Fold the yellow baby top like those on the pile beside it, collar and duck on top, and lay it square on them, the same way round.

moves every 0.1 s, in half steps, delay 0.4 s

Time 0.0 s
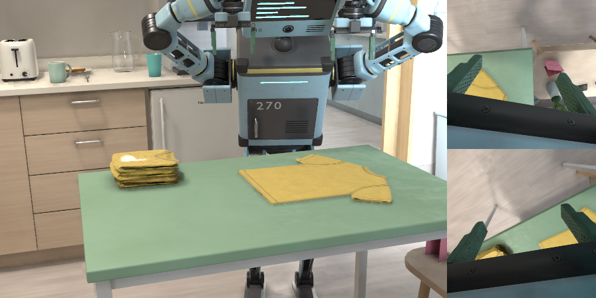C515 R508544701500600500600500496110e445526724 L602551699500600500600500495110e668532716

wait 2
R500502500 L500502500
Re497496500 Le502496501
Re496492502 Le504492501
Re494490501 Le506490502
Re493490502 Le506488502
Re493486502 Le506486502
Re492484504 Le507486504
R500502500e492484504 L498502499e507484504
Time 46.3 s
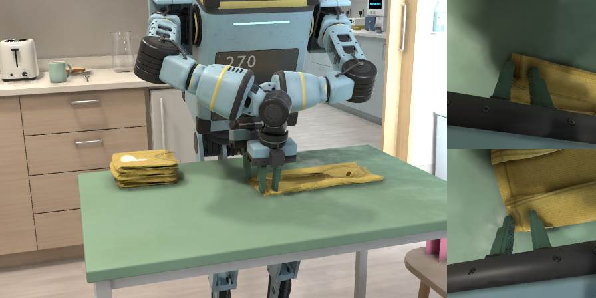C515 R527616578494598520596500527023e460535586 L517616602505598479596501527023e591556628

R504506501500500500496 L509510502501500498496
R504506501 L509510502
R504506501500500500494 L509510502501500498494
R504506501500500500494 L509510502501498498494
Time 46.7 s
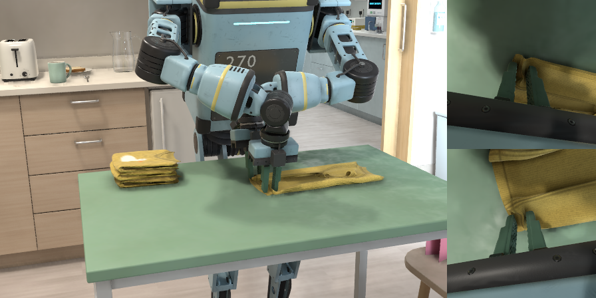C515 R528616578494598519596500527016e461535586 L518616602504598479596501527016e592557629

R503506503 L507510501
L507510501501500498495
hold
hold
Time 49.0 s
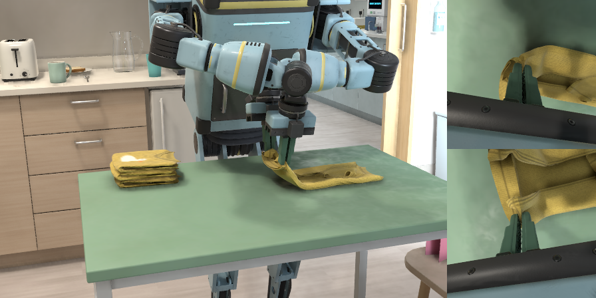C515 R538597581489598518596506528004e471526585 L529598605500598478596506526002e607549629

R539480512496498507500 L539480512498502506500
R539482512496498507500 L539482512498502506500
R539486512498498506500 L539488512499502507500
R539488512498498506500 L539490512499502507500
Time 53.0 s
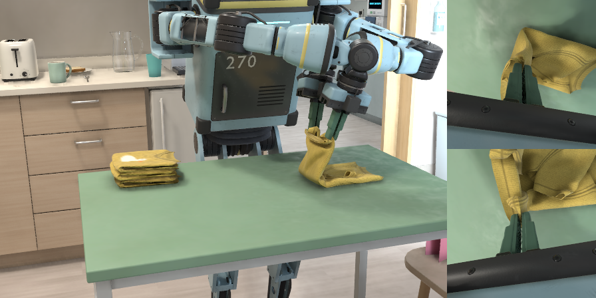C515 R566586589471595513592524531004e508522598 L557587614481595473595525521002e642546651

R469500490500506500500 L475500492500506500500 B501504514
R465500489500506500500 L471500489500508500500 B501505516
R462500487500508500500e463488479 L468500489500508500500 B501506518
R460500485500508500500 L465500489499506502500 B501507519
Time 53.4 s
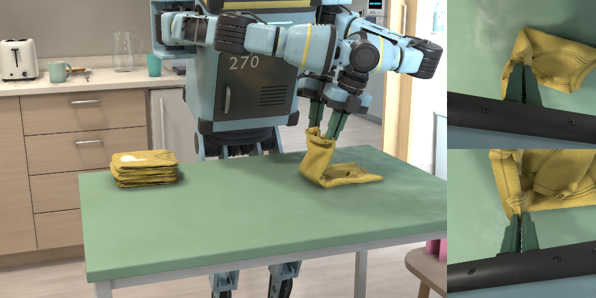C515 R566586589471595512592524531004e507521594 L558587614481595474595525521002e642545651

R457500486500508500500 L463500488499508502500 B501507520
R453502487502508501500 L462500489500508500500 B501507521
R452500486502510501500 L459498487500508500500 B502507522
R450500485500510500500 L459500487500510500500 B502507523
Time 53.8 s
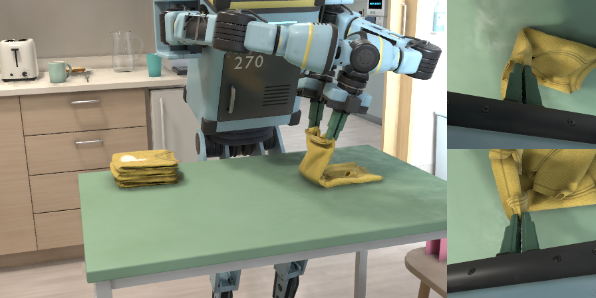C515 R566586589471595512592524531004e507519589 L557587614481595473595525521002e641546652

R450500485500508500500 L460500485500510500500 B501508524
R449500484500508500500 L457500486499510502500 B501508524
R450500485500510500500 L456500487499510502500 B502508524
R449500484500510500500 L456500487502508501500 B502508523
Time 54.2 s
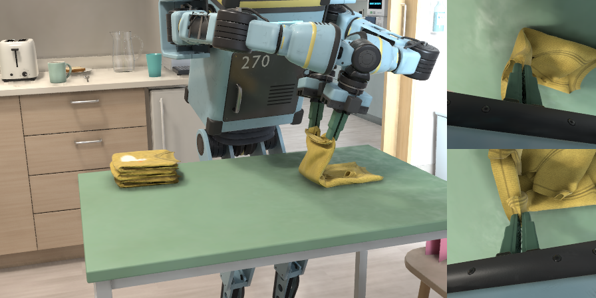C515 R566587589471595513592524531004e507519583 L558587614481595474595524521002e640547655

R447500482502510501500 L457500486502508501500e467494470 B501508523
R450500485500510503500 L459500487500510500500 B501508523
R452500486499508502500 L461500488500510500500 B502508523
R455498486500508500500 L462498487499508502500 B502507522
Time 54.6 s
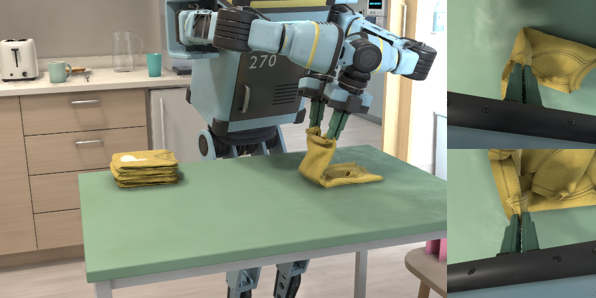C515 R567587590471595512592524531004e507518578 L558587614481595474595525521002e639547658

R456500484500508500500 L462500487499508502500 B501507521
R457500486500508500500 L463500488500508500500 B501507520
R461500488500508500500e461492491 L466500490500508500500 B501506518
R465500489502506501500 L471500491500506500500 B501505517
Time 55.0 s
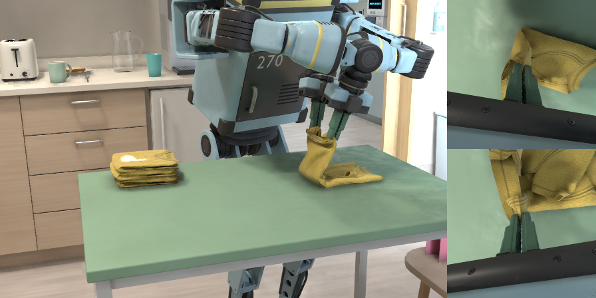C515 R567586590470595512592525531004e508518575 L558587614481595474594525521002e639546661

R468500489502506501500 L472500490500506500500 B501505515
R471500491500506500500 L475500492500506500500 B501505513
R475500492 L479500493500504500500 B501504512
R481500495500504500500 L484500494499504502500 B501503510
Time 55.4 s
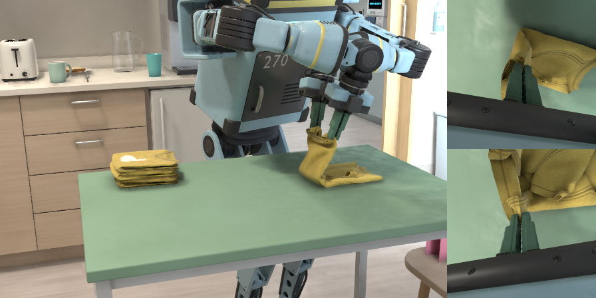C515 R567586590470595512592525531004e509517572 L558587614481595474594525521002e637546664

R484500494 L487500494 B501502508
R488500495 L490500497500502500500 B500502505
R493500496 L494500498 B500501503
L497500500
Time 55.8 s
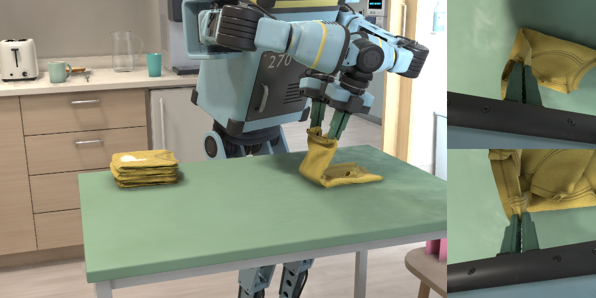C515 R568586590470595512592525532004e510517571 L559587614481595473594525521002e637546665

hold
R501500498500502500500
R500500500
hold
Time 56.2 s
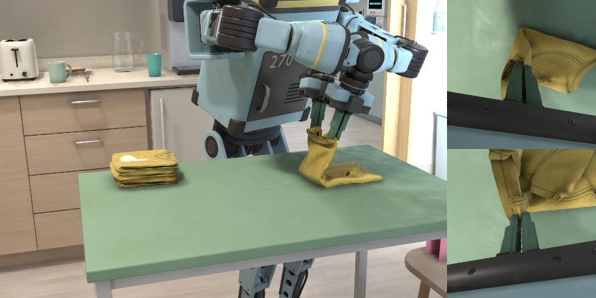C515 R567586590470595512591525532004e509517570 L558587614481595473594525521002e636546666

hold
hold
hold
R507502501499500502500 L507502501
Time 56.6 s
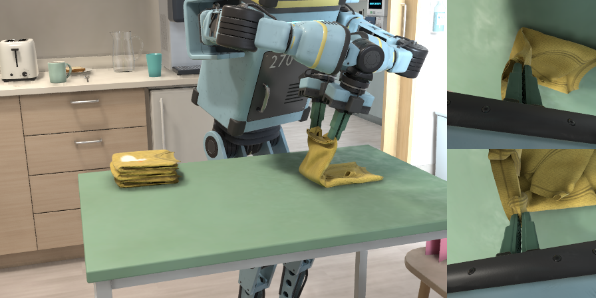C515 R567587590470595512592525531004e509517570 L558587614481595473594525521002e636546666

R513504503499500504500 L513504503500502503500
R521506507 L519504505498502506500
R525506508499498504500 L525504508498502506500
R528506507498498506500 L528506507499502507500
R529508509498498509500 L529508509499502507500
R531510510498498509500 L532510508498502509500
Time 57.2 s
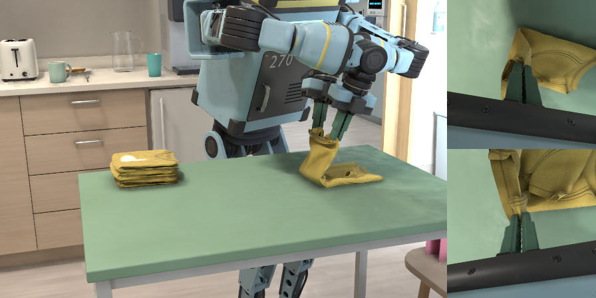C515 R570587590468594512591527531004e513517571 L561588615479594473594527520002e639547668

R534512510496498507500 L534512510497502510500
R534516510495498509500 L534516512497502510500
R532518511497498510500 L532520511498502509500
R531520510497498510500 L531522510497502510500
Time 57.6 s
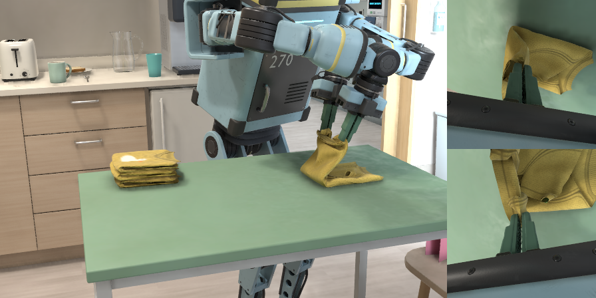C515 R576589592463592510589532532004e523519574 L567589616474592472593532519002e646550675

R529524509497498510500 L531524510497502510500
R529526509497498510500 L529524509497502510500
R528526507497498510500 L528526507497502510500
R523526506497498510500 L525528508495502512500
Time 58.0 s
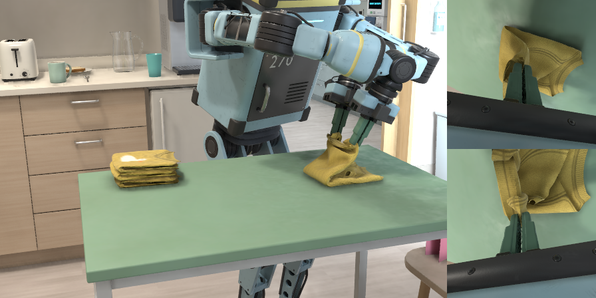C515 R583593594456590508586539533004e534522579 L574593618466590471590539517002e652554684

R521528507497496510500 L521530507495502512500e515512538
R519530505497496510500 L518530507498502512500
R515528504495498509500 L515528504498504512500
R510528503495498509500 L513528503497504510500
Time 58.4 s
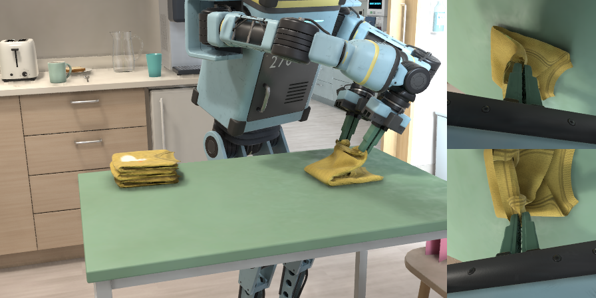C515 R589599596449586505582547533004e544527585 L580599620459586469587547514002e656558694

R510526503497498510500 L510526503495502509500
R509524502498498509500 L507524504498500509500
R506522502496498507500 L506522502498500509500
R503518500498498506500 L503518500498502506500
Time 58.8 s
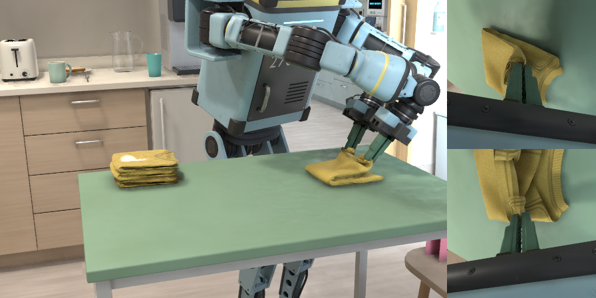C515 R592605597442582502577554533004e552532593 L584605621451581469583554511002e658561700

R502514501499498504500 L502516501498502506500
R500508500
R502504501499498502500 L500504500
hold
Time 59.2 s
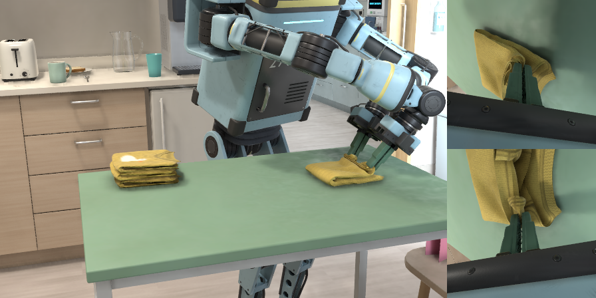C515 R594610598437578500574559533004e557537599 L585610621446578468580559509002e658564704

R500500500
hold
hold
hold
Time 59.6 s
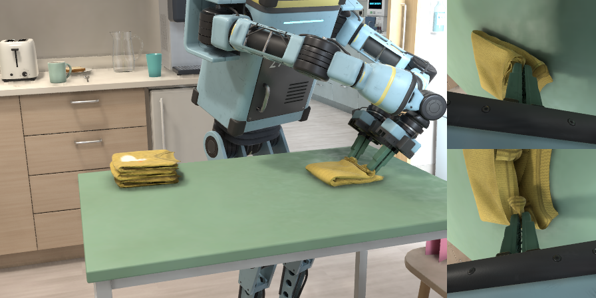C515 R594611598436577499572560534004e558538601 L585611621445577467579560509002e658565705

R500500500501502498509 L502500501501500498511
R503500500501502496500 L502500501501500496500
R503500500501502496500 L503500500502500494500
R504500501502500494500 L503500500502498494500
R504500501504500493500 L504498501502498494500
R504500501502502491506 L506498502501498493506
